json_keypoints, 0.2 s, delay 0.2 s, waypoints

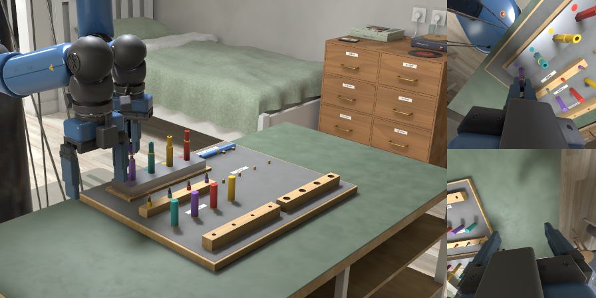R 611 -186 1015, 0 0 -100, 0 -100 0, 94. L 389 71 954, 0 0 -100, 82 57 0, 11. Base. Camera 1453 -784 1474, -63 69 -36, 73 68 3
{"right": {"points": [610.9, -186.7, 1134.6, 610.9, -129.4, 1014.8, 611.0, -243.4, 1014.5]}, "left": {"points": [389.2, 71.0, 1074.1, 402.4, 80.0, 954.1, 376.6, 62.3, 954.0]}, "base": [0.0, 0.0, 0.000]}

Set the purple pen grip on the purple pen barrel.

{"right": {"points": [610.8, -186.5, 1134.6, 610.9, -129.4, 1014.7, 611.0, -243.4, 1014.6]}, "left": {"points": [389.0, 71.1, 1066.2, 400.9, 79.1, 946.2, 377.8, 63.3, 946.2]}, "base": [0.6, 0.1, 0.000]}
